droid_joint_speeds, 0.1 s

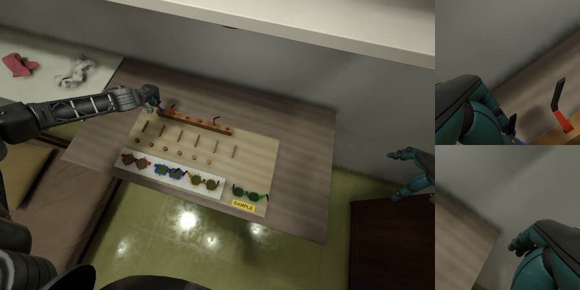R joints 72 98 -77 128 -113 54 -142, 449 -409 341, 0 0 -100, 100 0 0, 96, tips 15 -12 123, 21 106 124, 4 106 125, -13 107 122. L joints 72 65 -107 88 35 -26 64, 591 423 117, 9 3 -100, -100 -2 -9, 0, tips 15 -37 125, 17 -52 126, 7 -44 72, -10 -40 64. Torso joints 464. Base. Head 17 69. Camera 213 17 822, 35 11 -93, 30 -96 0

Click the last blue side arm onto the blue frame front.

[0.00, 0.00, 0.00, 0.00, 0.00, 0.00, 0.00, 0.00, 0.000, 0.000, 0.000, 0.000, 0.000, 0.000, 0.000, 0.000, 0.000, 0.000, 0.000, 0.000, 0.01, 0.00, -0.01, 0.00, 0.02, 0.00, -0.02, 1.00, 0.000, 0.000, 0.000, 0.000, 0.000, 0.000, 0.000, 0.000, -0.011, 0.000, 0.000, -0.012, 0.000, 0.000, 0.000, 0.00, 0.00, 0.00]
